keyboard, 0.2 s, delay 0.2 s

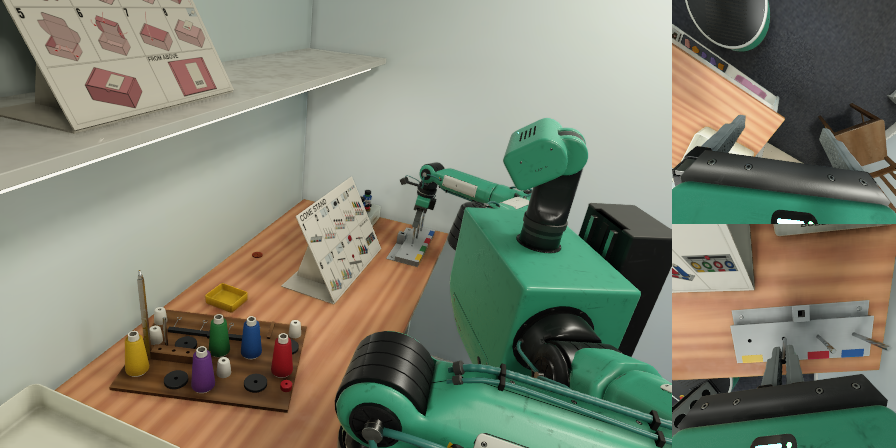R 363 765 1643, -13 99 4, 28 0 96, 7. L 65 496 296, 0 100 0, 6 0 -100, 110. Base. Camera 881, 4 43 90, 100 -8 0

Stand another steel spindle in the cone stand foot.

R> s1 x7
